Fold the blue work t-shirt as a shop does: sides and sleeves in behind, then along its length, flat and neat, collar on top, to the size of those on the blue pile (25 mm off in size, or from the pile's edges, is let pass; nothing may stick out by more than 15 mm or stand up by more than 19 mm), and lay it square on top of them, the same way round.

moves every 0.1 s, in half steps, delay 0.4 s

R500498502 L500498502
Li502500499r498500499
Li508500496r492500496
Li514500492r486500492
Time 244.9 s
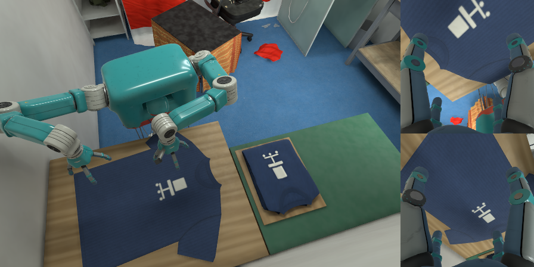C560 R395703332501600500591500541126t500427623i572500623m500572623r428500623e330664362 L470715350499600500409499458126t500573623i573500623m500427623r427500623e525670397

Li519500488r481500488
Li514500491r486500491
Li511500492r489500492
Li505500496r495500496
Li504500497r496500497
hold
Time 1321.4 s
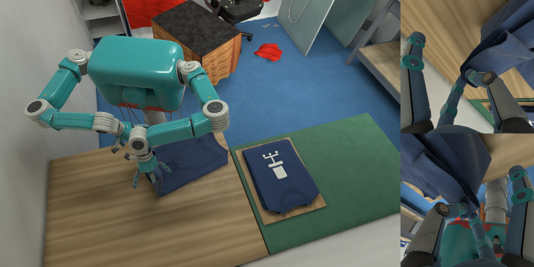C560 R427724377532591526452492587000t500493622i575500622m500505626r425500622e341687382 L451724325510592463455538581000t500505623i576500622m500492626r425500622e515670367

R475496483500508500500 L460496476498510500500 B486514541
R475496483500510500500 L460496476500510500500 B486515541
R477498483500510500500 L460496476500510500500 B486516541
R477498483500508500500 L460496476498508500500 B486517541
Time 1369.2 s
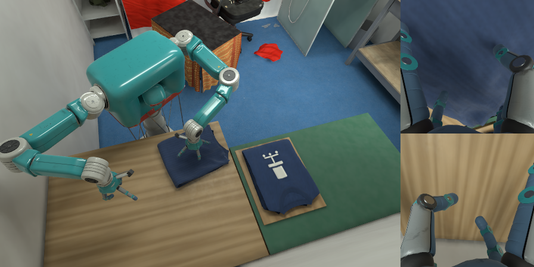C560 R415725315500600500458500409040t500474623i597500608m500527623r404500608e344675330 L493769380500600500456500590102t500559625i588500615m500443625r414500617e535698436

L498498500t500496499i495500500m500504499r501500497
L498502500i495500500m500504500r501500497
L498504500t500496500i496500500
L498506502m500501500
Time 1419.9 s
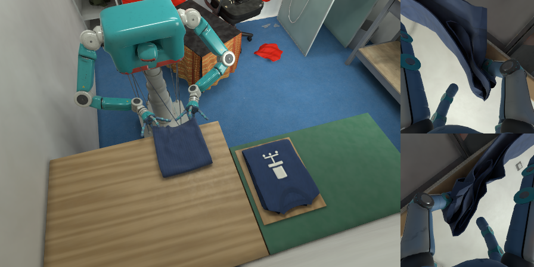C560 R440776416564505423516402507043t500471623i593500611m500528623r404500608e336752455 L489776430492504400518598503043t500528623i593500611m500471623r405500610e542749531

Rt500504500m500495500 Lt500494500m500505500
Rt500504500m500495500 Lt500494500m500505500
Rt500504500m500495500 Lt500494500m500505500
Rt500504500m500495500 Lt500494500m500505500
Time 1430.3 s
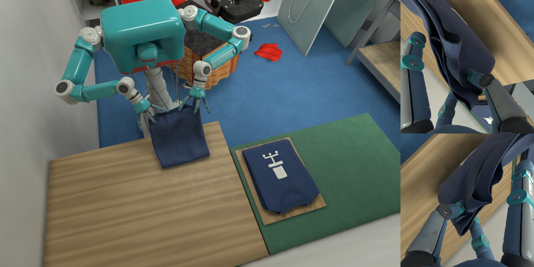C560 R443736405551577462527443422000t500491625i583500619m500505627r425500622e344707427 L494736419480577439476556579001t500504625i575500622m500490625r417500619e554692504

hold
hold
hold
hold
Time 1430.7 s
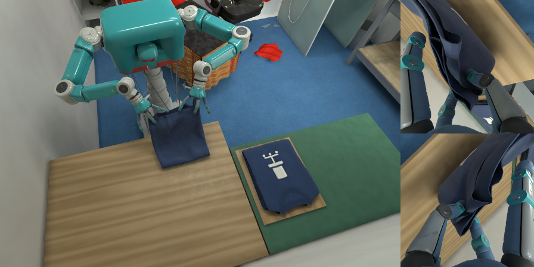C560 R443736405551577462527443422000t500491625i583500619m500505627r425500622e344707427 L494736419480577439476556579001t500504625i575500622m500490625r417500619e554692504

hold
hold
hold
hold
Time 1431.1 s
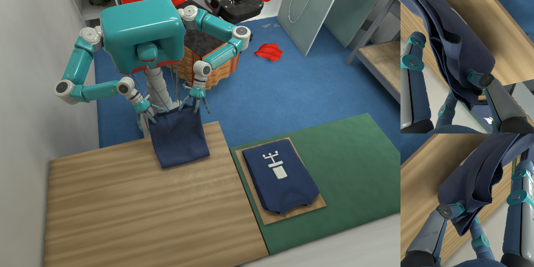C560 R443736405551577462527443422000t500491625i583500619m500505627r425500622e344707427 L494736419480577439476556579001t500504625i575500622m500490625r417500619e554692504

hold
hold
hold
hold
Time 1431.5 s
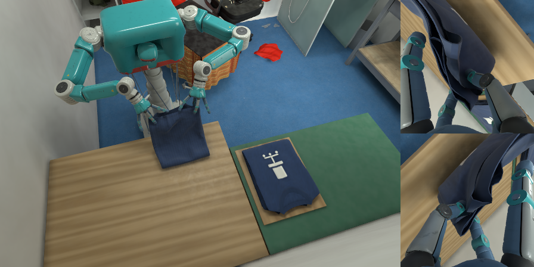C560 R443736405551577462527443422000t500491625i583500619m500505627r425500622e344707427 L494736419480577439476556579001t500504625i575500622m500490625r417500619e554692504

hold
hold
hold
hold
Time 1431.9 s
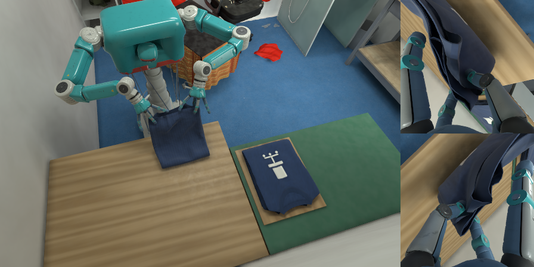C560 R443736405551577462527443422000t500491625i583500619m500505627r425500622e344707427 L494736419480577439476556579001t500504625i575500622m500490625r417500619e554692504

hold
hold
hold
hold
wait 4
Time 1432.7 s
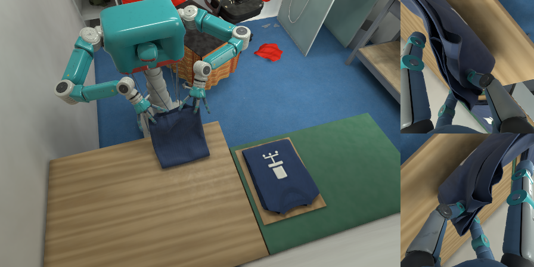C560 R443736405551577462527443422000t500491625i583500619m500505627r425500622e344707427 L494736419480577439476556579001t500504625i575500622m500490625r417500619e554692504

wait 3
R498496500502500500500 L500494502
R498492500 L500492500
R500488500502502500500 L500490500502500502500
R500486500504502501500 L500486500504500501500
R500482498506500501500 L500482498506498501500
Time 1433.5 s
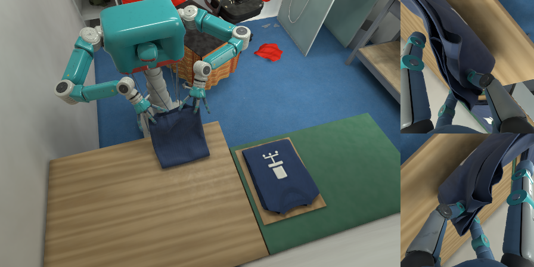C560 R443735405551577462527444422000t500491625i583500619m500505627r425500622e344707427 L494735419480577439476556579001t500504625i575500622m500490625r417500619e554692504

R500478498506500501500 L499478496506498501500
R499476496507500503500 L501474496507500503500
R501472496509500503500 L502472498509500503500
R501468496510502502500 L502468498510500502500
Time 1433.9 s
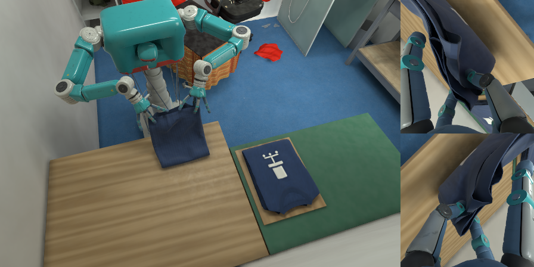C560 R443733404551578464527446420000t500491625i583500619m500505627r425500622e345705427 L494733419480578441475554581001t500504625i575500622m500490625r417500619e553690504

R499464496510502502500 L499464496511500504500
R499460496512502502500 L502462498511498504500
R500458498512502502500 L502460498511498504500
R500458498513500504500 L502458498513500504500
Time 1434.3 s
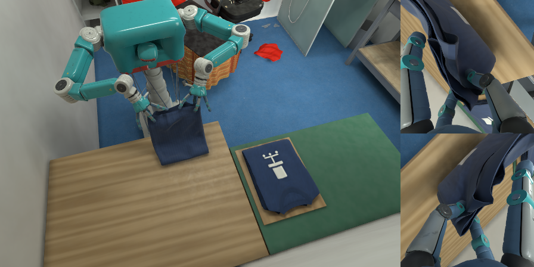C560 R443729403549581469528451417000t500491625i583500619m500505627r425500622e346703426 L494729418479581446474549583001t500504625i575500622m500490625r417500619e552688503

R500460498511500504500 L500458500513500504500
R500460500510502502500e512472498 L500458502510498502500
R498458502509500503500e512472498 L500458502509500503500
R499458504509500503500e512472498 L498458502509500503500
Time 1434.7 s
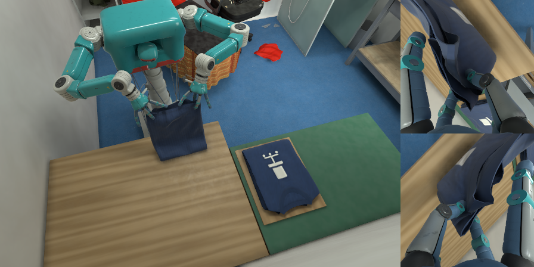C560 R443721402547585476528459413000t500491625i583500619m500505627r425500622e349698425 L494721417476585453472541587001t500504625i575500622m500490625r417500619e550684500

R499460504509500503500 L499460504509500503500
R498458502509500503500 L501458504509500503500
R499458504509500503500 L499458504509500503500e489474496
R497460507509502503500 L497460507509500503500
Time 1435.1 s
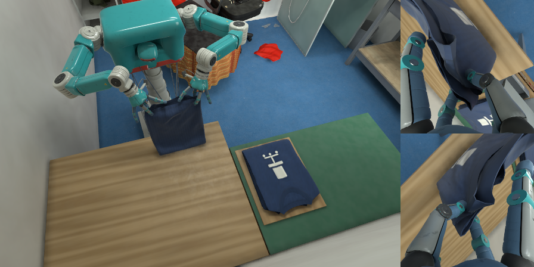C560 R443712402545587482529467410000t500491625i583500619m500505627r425500622e352692424 L494712417473587459471533590001t500504625i575500622m500490625r417500619e548679498

R497460507507500503500 L499462506506500501500
R497462509504500501500 L500462510506500501500
R496462513504500501500 L498462514
R494462517504500501500 L494462517502500502500
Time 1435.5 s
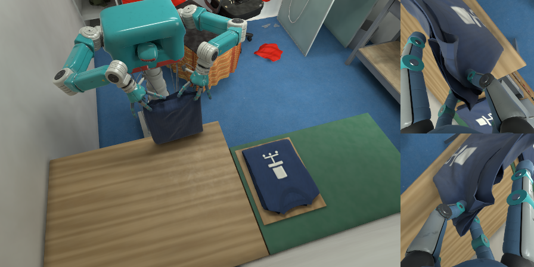C560 R443704403544589489529474408000t500491625i583500619m500505627r425500622e355686424 L494704418471589465470526592001t500504625i575500622m500490625r417500619e545675497

R495462521502500502500 L495462519504500501500
R493464523504500501500 L495464521
R491464522 L493464523504498499500
R491466522502500502500 L489466524
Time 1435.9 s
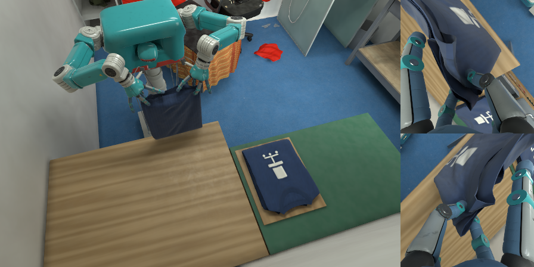C560 R442696405542590492530478407000t500491625i583500619m500505627r425500622e357682425 L494696420470590469470523593001t500505625i575500622m500490625r417500619e544671496

R491468522502500502500 L489468522502500502500
R489470522 L489470522
R487472522502500500500 L489472522
R489474520502502500500 L489474520502500500500
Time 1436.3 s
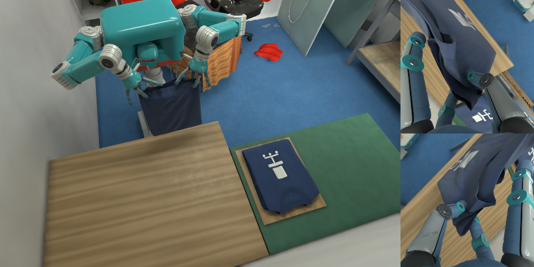C560 R441688410541591495530481407000t500491625i583500619m500505627r425500622e358677425 L492688425470591471469519593001t500505625i575500622m500490625r417500619e543666497

R491478520 L491478520
R491482518 L492482517
R492484515 L492484515
R494486513502500500500 L492486513
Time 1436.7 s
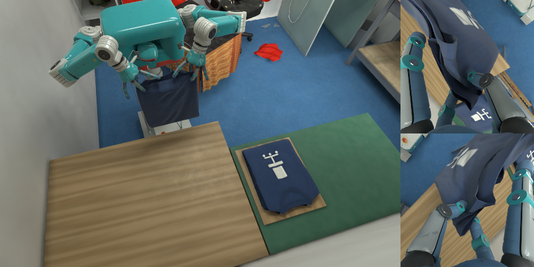C560 R438683414541591496530482406000t500491625i583500619m500505627r425500622e357675426 L490683429469591472470519593001t500505625i575500622m500490625r417500619e543664498

R494488511 L494488511
R495492507 L497492507
R497494505 L497494505
hold
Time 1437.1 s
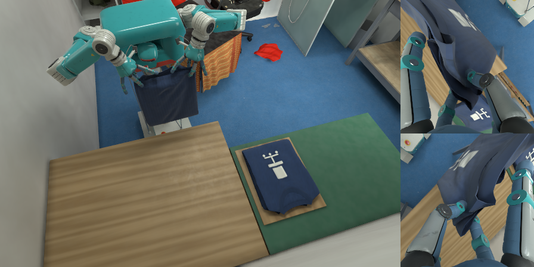C560 R437680417541591496530482406000t500491625i583500619m500505627r425500622e356673426 L488680432469591473470518594001t500505625i575500622m500490625r417500619e543662499

hold
hold
hold
hold
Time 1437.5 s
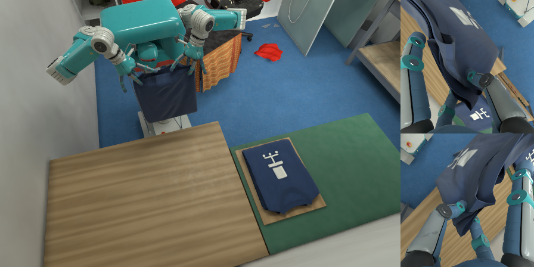C560 R436679418541591496530483406000t500491625i583500619m500505627r425500622e355672426 L487679433469591473470518594001t500505625i575500622m500490625r417500619e543662500

hold
hold
hold
hold
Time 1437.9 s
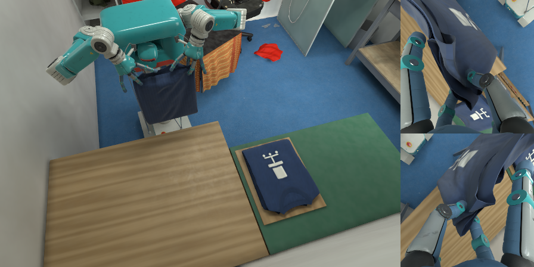C560 R436679418541591496530483406000t500491625i583500619m500505627r425500622e355672426 L487679433469591473470518594001t500505625i575500622m500490625r417500619e543662500

hold
hold
hold
hold
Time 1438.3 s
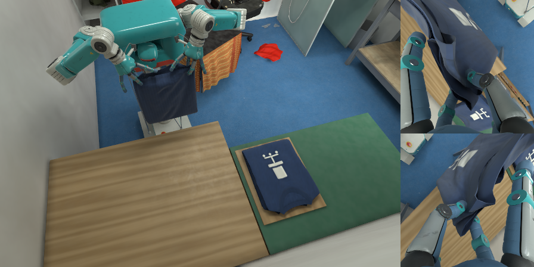C560 R436679418541591496530483406000t500491625i583500619m500505627r425500622e355672426 L487679433469591473470518594001t500505625i575500622m500490625r417500619e543662500

hold
hold
hold
hold
hold
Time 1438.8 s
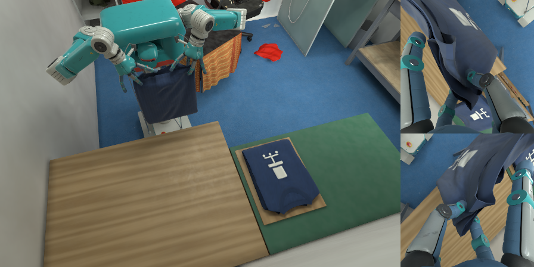C560 R436679418541591496530483406000t500491625i583500619m500505627r425500622e355672426 L487679433469591473470518594001t500505625i575500622m500490625r417500619e543662500

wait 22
B500500503
B500500511
B500500522
L501496506 B500501532
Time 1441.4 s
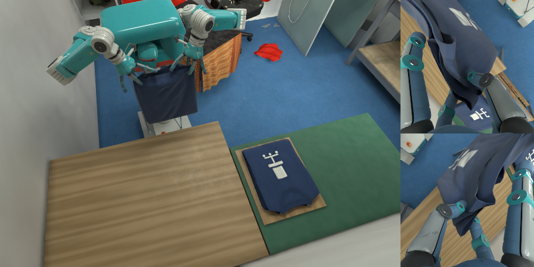C560 R436679418541591496530483406000t500491625i583500619m500505627r425500622e355672426 L487679433469591473470518594001t500505625i575500622m500490625r417500619e543662500

R501496504 B500502539
B500503547
R502498500 L502498500 B500505553
B500506560
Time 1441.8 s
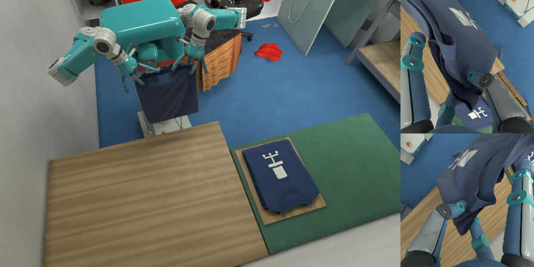C560 R439679418541591498532483407000t500491625i583500619m500505627r425500622e358672424 L490679435470591472467518593001t500505625i575500622m500490625r417500619e544662503

R502496502500498500500 B500509565
R500496502 L500496502 B500511569
B501514572
L500498502 B501516576
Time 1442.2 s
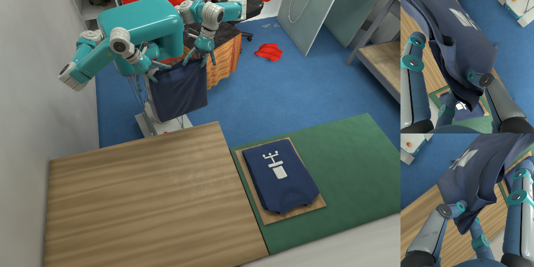C560 R454679422541591503545483412000t500491625i583500619m500505627r425500622e373672416 L502679445474591468454518587001t500504625i575500622m500490625r417500619e546662520

R500498502 B502519577
B503522578
B504524574
B504527566
